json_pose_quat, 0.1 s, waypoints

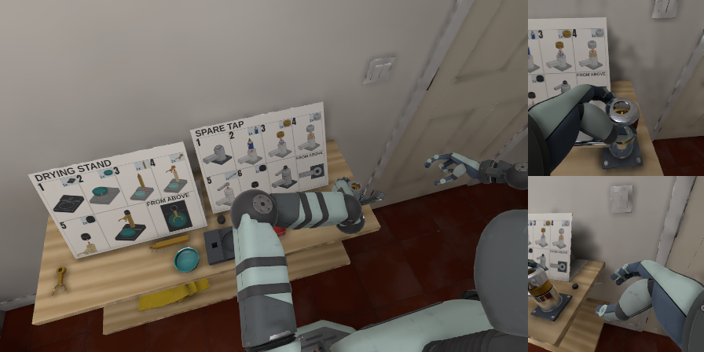R 460 -388 169, 13 76 -64, 99 -16 2, 50, tips 12 8 104, 20 70 106, 5 71 105, -8 34 55. L 490 -156 133, 19 -70 -69, -96 -29 3, 50, tips 14 -9 105, 19 -72 106, 6 -72 105, -9 -36 47. Base. Camera 109 218 909, 55 -13 -83, -28 -96 -3
{"right": {"position": [0.460, -0.388, 0.169], "rotation": [0.269, -0.687, -0.589, -0.329], "gripper": 0.050, "thumb": [0.012, 0.008, 0.104], "index": [0.020, 0.070, 0.106], "middle": [0.005, 0.071, 0.105], "ring": [-0.008, 0.034, 0.055]}, "left": {"position": [0.490, -0.156, 0.133], "rotation": [0.245, 0.743, -0.542, 0.308], "gripper": 0.050, "thumb": [0.014, -0.009, 0.105], "index": [0.019, -0.072, 0.106], "middle": [0.006, -0.072, 0.105], "ring": [-0.009, -0.036, 0.047]}, "base": [0.000, 0.000, 0.000]}

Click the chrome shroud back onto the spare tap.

{"right": {"rotation": [0.269, -0.689, -0.588, -0.328], "thumb": [0.013, 0.007, 0.105], "index": [0.020, 0.071, 0.106], "middle": [0.006, 0.071, 0.105], "ring": [-0.008, 0.034, 0.054]}, "left": {"position": [0.490, -0.156, 0.117], "rotation": [0.245, 0.743, -0.542, 0.307], "gripper": 0.036, "thumb": [0.017, -0.045, 0.094], "index": [0.018, -0.055, 0.104], "middle": [0.005, -0.052, 0.100]}}
